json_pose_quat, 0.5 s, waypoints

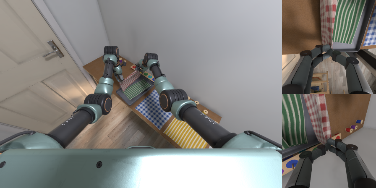R 759 18 136, 50 35 -80, 59 54 60, 0, tips 0 -4 143, 12 4 144, -12 6 145. L 629 163 137, -4 -4 -100, -74 -68 6, 0, tips 0 4 142, 12 -5 145, -12 -4 144. Base. Head 0 56. Camera 127 0 695, 56 0 -83, 0 -100 0
{"right": {"position": [0.759, 0.018, 0.136], "rotation": [0.162, 0.393, 0.863, 0.274], "gripper": 0.000, "thumb": [0.000, -0.004, 0.143], "index": [0.012, 0.004, 0.144], "middle": [-0.012, 0.006, 0.145]}, "left": {"position": [0.629, 0.163, 0.137], "rotation": [0.025, 0.915, -0.402, -0.013], "gripper": 0.000, "thumb": [0.000, 0.004, 0.142], "index": [0.012, -0.005, 0.145], "middle": [-0.012, -0.004, 0.144]}, "base": [0.000, 0.000, 0.000], "head": [-0.001, 0.979]}

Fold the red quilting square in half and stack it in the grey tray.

{"right": {"position": [0.735, -0.003, 0.107], "rotation": [0.140, 0.397, 0.881, 0.217], "thumb": [0.000, 0.012, 0.133], "index": [0.012, -0.007, 0.138], "middle": [-0.012, -0.008, 0.138]}, "left": {"position": [0.606, 0.142, 0.107], "rotation": [0.052, 0.914, -0.402, -0.030], "thumb": [0.000, -0.011, 0.133], "index": [0.012, 0.009, 0.138], "middle": [-0.012, 0.008, 0.138]}}
